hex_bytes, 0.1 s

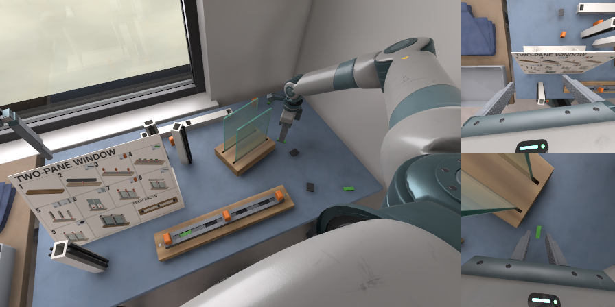R 234 766 653, 0 100 -1, 39 1 92, 39. L -495 436 279, 0 100 0, 86 0 50, 128. Base. Head -30 54. Camera 810, 0 81 59, 100 0 0

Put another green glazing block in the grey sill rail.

800800800800800800B12800800800800800800000800800800800800
